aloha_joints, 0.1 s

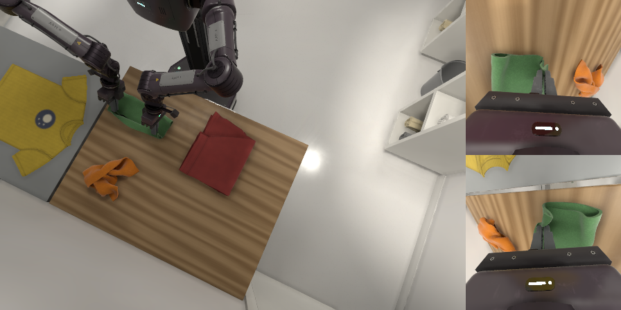R joints 99 28 -119 116 -63 -33 87, 476 -98 903, 49 -2 -87, -87 3 -49, 3. L joints 100 31 -121 113 -56 -30 75, 501 104 903, 48 -2 -87, 87 -3 48, 4. Torso joints 752. Base. Camera 671 532 2011, -18 -7 -98, -39 92 0
[1.746, 0.546, -2.104, 1.978, -0.980, -0.526, 1.313, 0.04, 1.735, 0.491, -2.083, 2.032, -1.094, -0.569, 1.517, 0.03, 0.752, 0.000, 0.000, 0.000]

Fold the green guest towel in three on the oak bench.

[1.732, 0.554, -2.142, 2.063, -0.951, -0.698, 1.358, 0.00, 1.719, 0.460, -2.118, 2.107, -1.123, -0.733, 1.630, 0.00, 0.752, 0.000, 0.000, 0.000]
